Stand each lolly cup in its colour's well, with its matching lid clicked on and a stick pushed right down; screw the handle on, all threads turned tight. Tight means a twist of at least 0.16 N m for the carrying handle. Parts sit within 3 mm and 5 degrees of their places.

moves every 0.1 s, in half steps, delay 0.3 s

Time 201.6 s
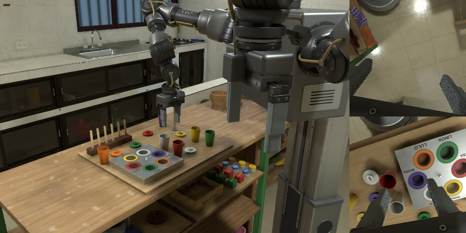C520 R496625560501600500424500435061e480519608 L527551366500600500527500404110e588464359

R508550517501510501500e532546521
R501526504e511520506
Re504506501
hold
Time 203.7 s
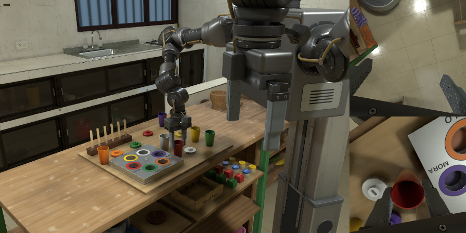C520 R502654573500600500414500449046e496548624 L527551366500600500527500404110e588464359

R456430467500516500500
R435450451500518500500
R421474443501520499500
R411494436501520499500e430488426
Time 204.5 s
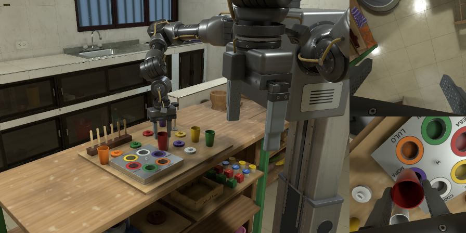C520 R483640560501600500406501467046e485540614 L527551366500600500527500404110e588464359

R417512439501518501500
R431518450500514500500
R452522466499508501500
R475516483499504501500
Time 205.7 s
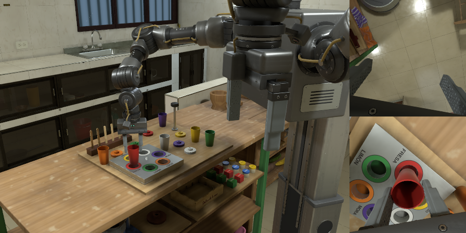C520 R458645541500600500401500486046e470542591 L527551367500600500527500404110e588464360

R501530501
R500528500
R500520500
R501512499500500500512
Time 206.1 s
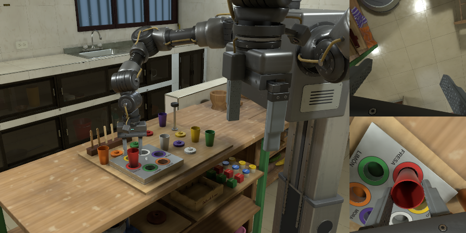C520 R457649541500600500401500486046e470545590 L527551366500600500527500404110e588464360

hold
R500500500
hold
hold
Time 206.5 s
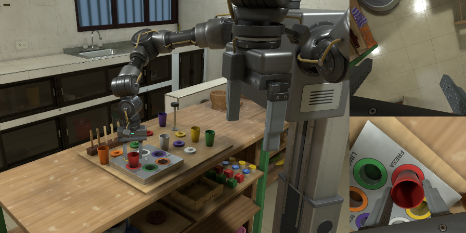C520 R457653541500600500401500486054e470548589 L527551366500600500527500404110e588464360

R500500500
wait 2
R500478500
R497458503500502500500
R476454513500512500500
R456466524500522500503
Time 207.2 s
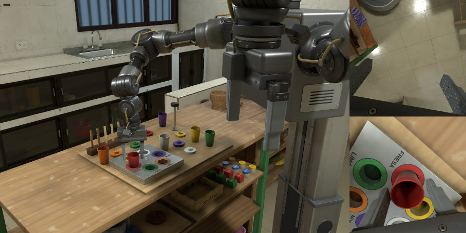C520 R457653541500600500401500486058e470548589 L527551366500600500527500404110e588464360

R435478533500530500500
R426486539500534500504
R422490540500536500500e497488497
R423492542500538500500
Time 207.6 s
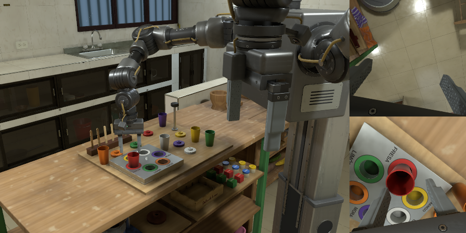C520 R453645543500600500400500493058e470543592 L527551366500600500527500404110e588464360

R425494540501536501500
R426498539501536501500
R438506531500526500500
R452514525500518500500
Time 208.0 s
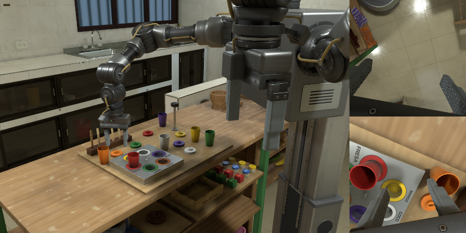C520 R438643551500600500401500517062e470541592 L527551367500600500527500404110e588464360

R473512515
hold
hold
R501498499
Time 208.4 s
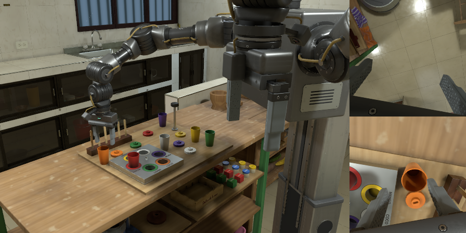C520 R426644558501600500407501536062e468543587 L527551366500600500527500404110e588464360

hold
R499512499
R497538497500502500500
R499550499
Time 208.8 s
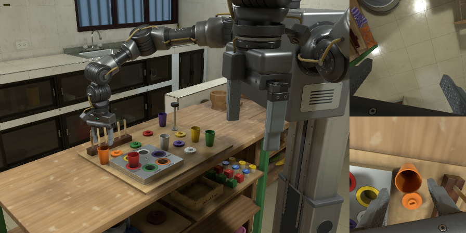C520 R424645559500600500407500537062e468543587 L527551366500600500527500404110e588464360

R500544500
R500528500501500501480
R500516500
R500506500
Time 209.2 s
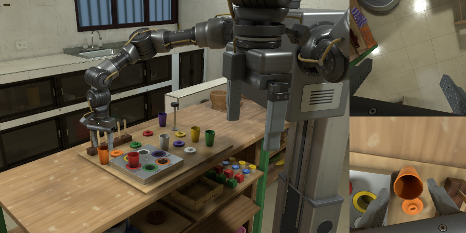C520 R424649558500600500407500538062e468547584 L527551366500600500527500404110e588464360

hold
hold
hold
hold
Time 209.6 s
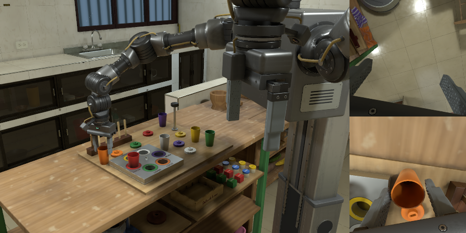C520 R424654558500600501407500538048e468550583 L527551366500600500527500404110e588464360

R500500500499500501495
hold
hold
hold
R507470501501506499500
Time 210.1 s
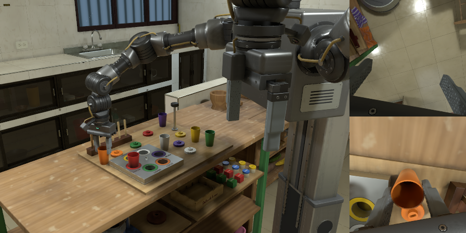C520 R424654558500600500407499538046e468550583 L527551366500600500527500404110e588464360

R517440503501514499500
R545430509500526500500
R579444518499534499500
R607464521499538499500
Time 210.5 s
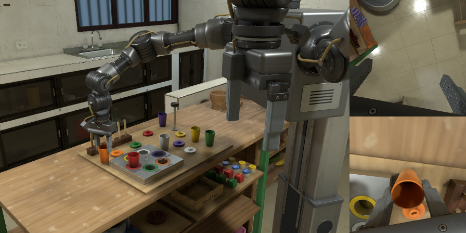C520 R424651558499600500408499540045e468549584 L527551366500600500527500404110e588464360

R619482518499538499500
R624496507499538499500e541498564
R626498494499540499500
R623496477501540499500
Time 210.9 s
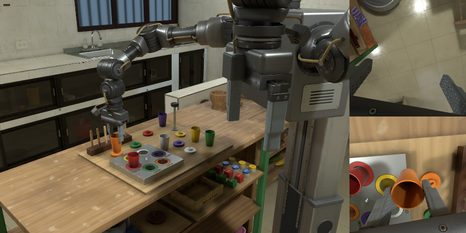C520 R441641561499600500420499560045e474542599 L527551366500600500527500404110e588464360

R619496467501540499500
R615500457499538499500
R609506451499536499500
R585522458499530499500
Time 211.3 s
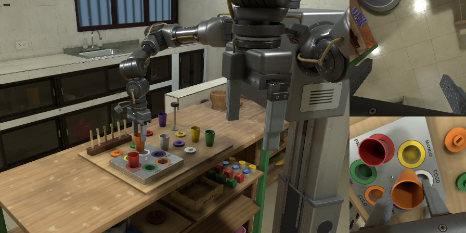C520 R465640559499600500439499579045e481542610 L527551367500600500527500404110e588464360

R555534471501520499500
R527528485501510499500
R509512494500504500500
hold
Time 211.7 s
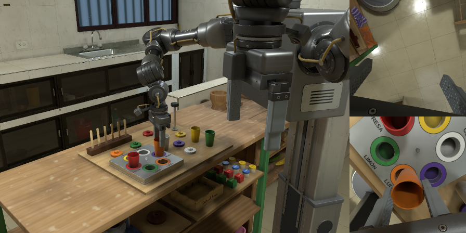C520 R484643551500600500458500591045e479548606 L527551366500600500527500404110e588464360

hold
R501498501
R500500500
R497506500
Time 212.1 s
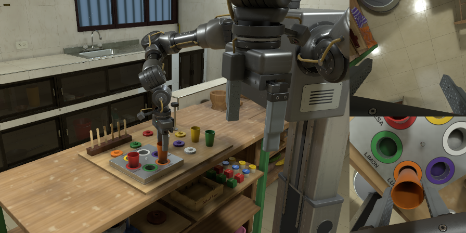C520 R486645549500600500461500592045e479551604 L527551366500600500527500404110e588464360

R497514500
R500524500
R500530500e500512494
R500532500
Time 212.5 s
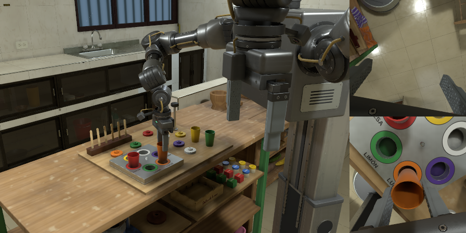C520 R486646549500600500461499592045e479551604 L527551366500600500527500404110e588464360

R500524500
R500516500
R500506500499500499512
hold
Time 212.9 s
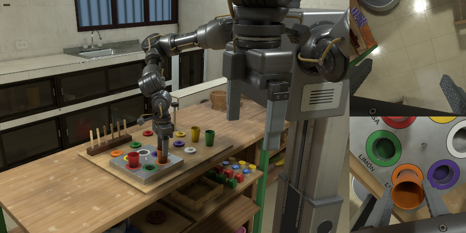C520 R486652549500600500461499592045e479553603 L527551367500600500527500404110e588464359

hold
hold
hold
hold
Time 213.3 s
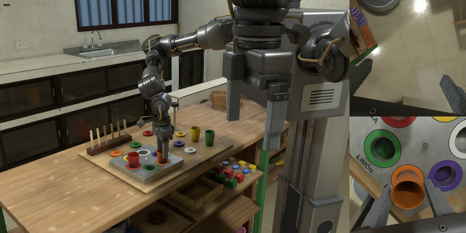C520 R486653549500600500461500592057e479555603 L527551366500600500527500404110e588464359

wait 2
R501476501
R501456507
R508454531500504500500
R518470564500510500503
R526482592500514500500
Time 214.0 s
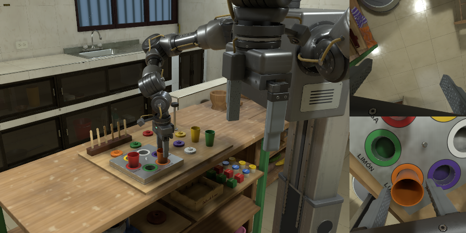C520 R486652550500600500461500592057e479554604 L527551366500600500527500404110e588464359

R533492605500514500500
R542494608500516500500
R549496604500516500500
R559494597500516500500
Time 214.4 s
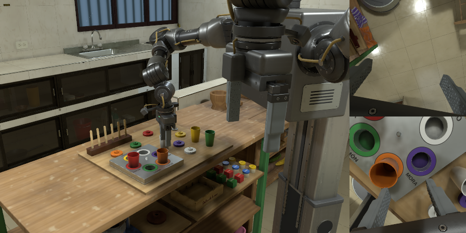C520 R490644563500600500467500594060e487548615 L527551366500600500527500404110e588464359

R569494587500516500500
R583494578500516500500
R591494570501516499500
R597494556500516500500
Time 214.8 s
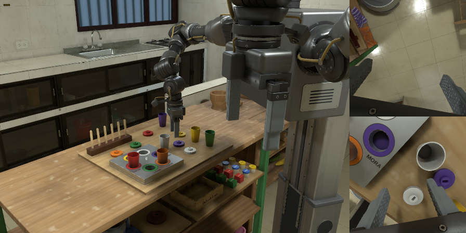C520 R500644583500600500478500597060e508543633 L527551367500600500527500404110e588464359

R604496546500516500500e600458530
R609496536500516500500e597458522
R606500528500516500500e582460515
R588508520500512500500e549470507
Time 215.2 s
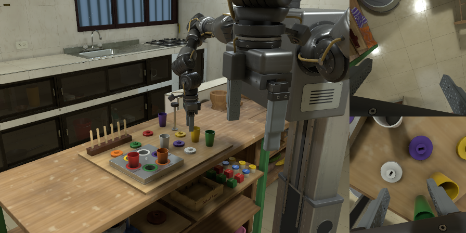C520 R516643595500600500487500599060e529535643 L527551367500600500527500404110e588464359

R564516516500508500500e516482502
R532514510
hold
hold
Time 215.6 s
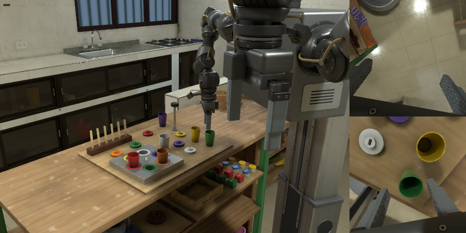C520 R538643601500600500498500600060e544528646 L527551366500600500527500404110e588464359

hold
hold
R497502497
R494510497
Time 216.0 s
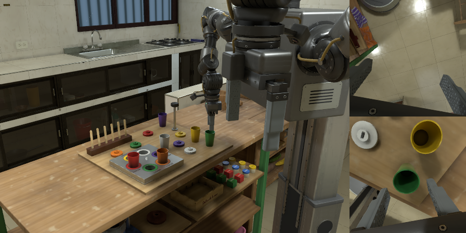C520 R540645602500600500499500600060e545527646 L527551367500600500527500404110e588464359

R494526497e462522493
R496542499e446532491
R500544500e449536491
R500536500500500500482e462530493
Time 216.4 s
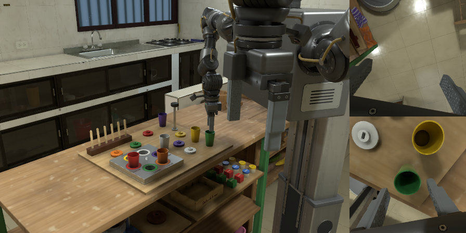C520 R540646601500600500499500600060e543527646 L527551366500600500527500404110e588464359

R501522499
R500510500
hold
hold
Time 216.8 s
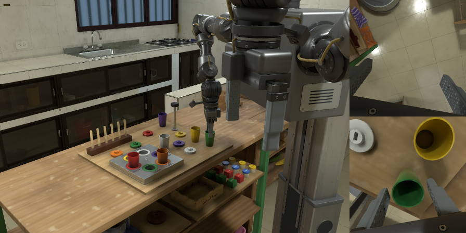C520 R540653601500600500499500600060e534534644 L527551367500600500527500404110e588464359

hold
R500500500500500500495
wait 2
R490478496
R473458490
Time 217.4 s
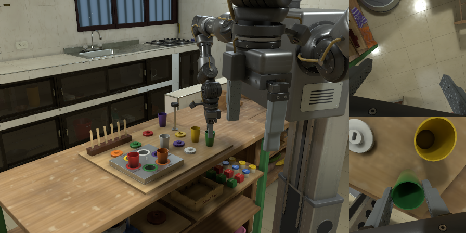C520 R540654601500600500499500600046e533535644 L527551366500600500527500404110e588464359

R442452478
R415460468
R400468464
R394474461
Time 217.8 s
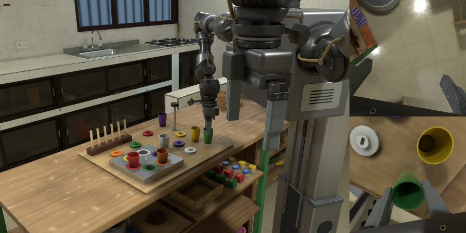C520 R537651600500600500499500600045e535532645 L527551367500600500527500404110e588464359

R396476454
R403476447
R410476440
R414476433
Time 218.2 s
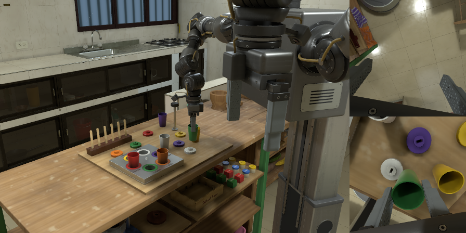C520 R517643593500600499499501600045e529535643 L527551366500600500527500404110e588464359

R418476426
R423474419
R430474412e394506421
R438476406e390484412
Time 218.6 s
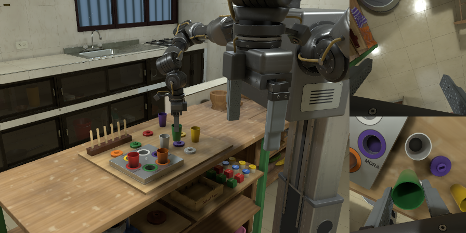C520 R498638580500600499499501600045e513542636 L527551367500600500527500404110e588464359

R446476405e395466405
R451476399e400456396
R460484399e412458390
R464498401e426474388
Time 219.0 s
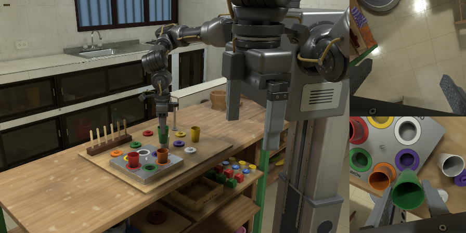C520 R485633563500600500499500600045e492544621 L527551367500600500527500404110e588464359

R471530416
R478562438
R489574466
R496564487
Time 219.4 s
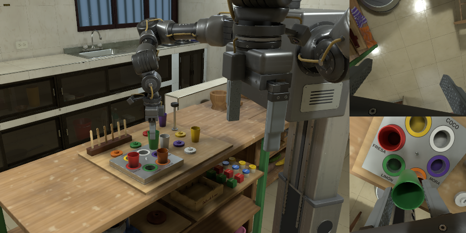C520 R477631546500600500499500600045e474537600 L527551366500600500527500404110e588464360

R499540499
hold
hold
hold
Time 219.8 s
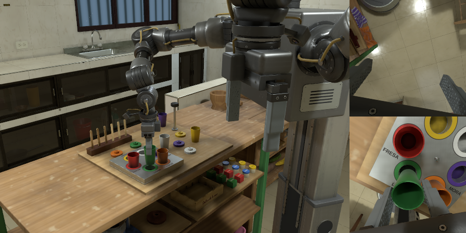C520 R474644537500600500499500600045e470545590 L527551366500600500527500404110e588464359

hold
R500504500
R500510500
R500520500
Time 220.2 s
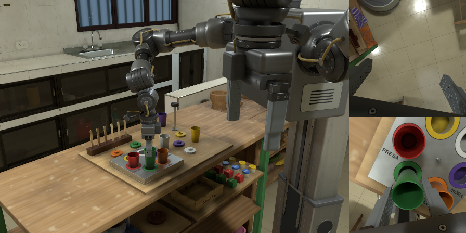C520 R474645537500600500499500600045e470547590 L527551366500600500527500404110e588464359

R500526500
R500530500
R500528500
R500520500
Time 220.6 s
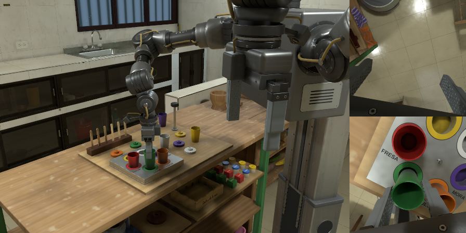C520 R474647537500600500499500600045e470548590 L527551367500600500527500404110e588464359

R500510500500500500513
R500504500
hold
hold
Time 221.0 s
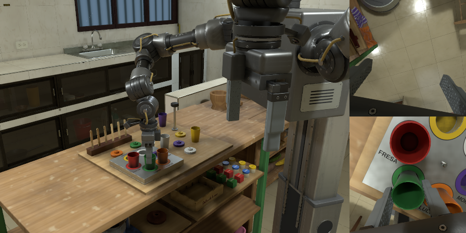C520 R474653536500600500499500600045e471552589 L527551366500600500527500404110e588464359

hold
hold
R501476501
R501456507
R507454530501510501500
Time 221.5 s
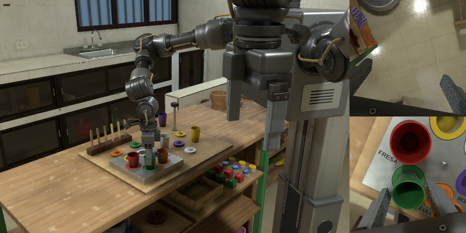C520 R474653536500600500499500600058e471552589 L527551366500600500527500404110e588464359

R515468558500520500500e522470554
R521480584500530500500
R523488598500534500503
R526492606500538500500
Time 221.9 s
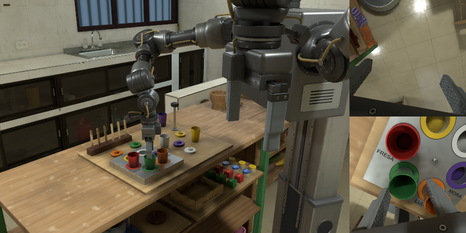C520 R475646540500600500503500600058e471548592 L527551366500600500527500404110e588464359

R528494605500538500500
R528494605500538500500
R528494602500538500500
R525494602500536500500
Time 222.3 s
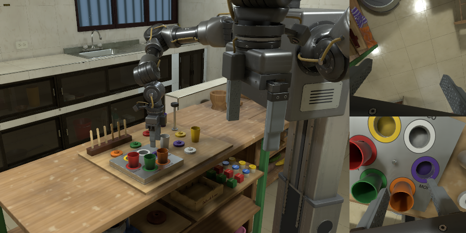C520 R479643559500600500527500596061e481544609 L527551367500600500527500404110e588464359

R525498599501536499500
R519508582500528500500
R514516559500518500500
R508512531
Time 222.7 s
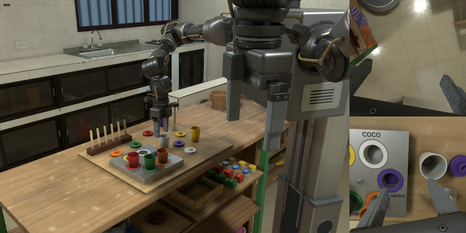C520 R485642580500600500551500586061e499541627 L527551366500600500527500404110e588464359

R503504511
hold
hold
hold
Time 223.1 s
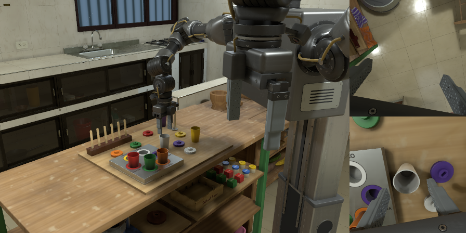C520 R488644590500600500560500580061e510539635 L527551367500600500527500404110e588464359

R499524499
R496548499
R496552499
R496538499500500500481
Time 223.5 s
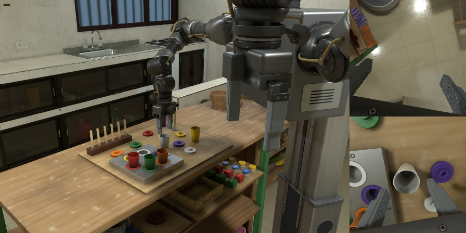C520 R488645590500600500560500580061e510539635 L527551366500600500527500404110e588464359

R499522499
R503510500
R503504500
hold
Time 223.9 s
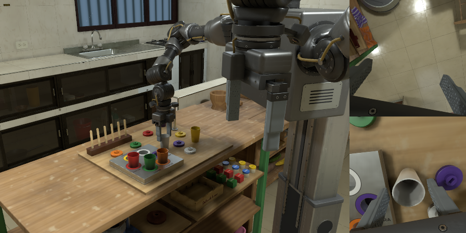C520 R487653590500600500560500580061e507543632 L527551367500600500527500404110e588464359

hold
R500500500500500500495
hold
hold
hold
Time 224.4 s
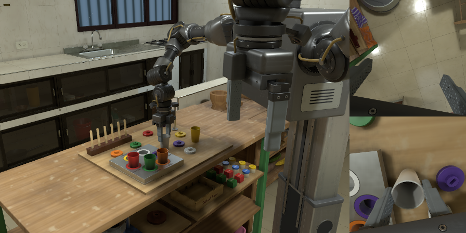C520 R487654590500600500560500580046e506544632 L527551366500600500527500404110e588464359

R496472496500508500500e499484501
R487444490500516500500
R462434467500526500500
R440446444501534499500
